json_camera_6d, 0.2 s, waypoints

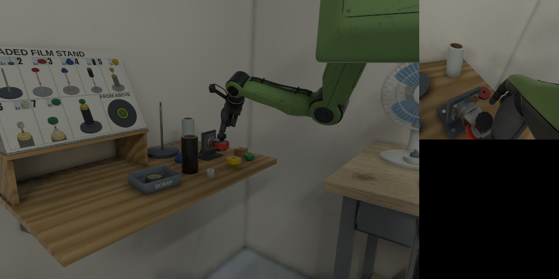R 49 -29 1111, -25 92 29, 18 -25 95, 45, tips 16 5 124, 15 89 125, 6 42 71, -10 41 62. Base. Camera 1257, 0 -97 -25
{"arm": {"position": [0.049, -0.029, 1.111], "rotation": [-0.950, -0.293, 0.107, 0.183, -0.247, 0.952], "gripper": 0.045, "thumb": [0.016, 0.005, 0.124], "index": [0.015, 0.089, 0.125], "middle": [0.006, 0.042, 0.071], "ring": [-0.010, 0.041, 0.062]}, "base": [0.000, 0.000, 0.000]}

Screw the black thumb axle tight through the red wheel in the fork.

{"arm": {"position": [0.049, -0.052, 1.104], "rotation": [-0.979, -0.200, 0.049, 0.104, -0.275, 0.956], "gripper": 0.044, "thumb": [0.015, 0.007, 0.124], "index": [0.014, 0.087, 0.126], "middle": [0.006, 0.043, 0.073], "ring": [-0.010, 0.041, 0.066]}, "base": [0.000, 0.000, -0.001]}
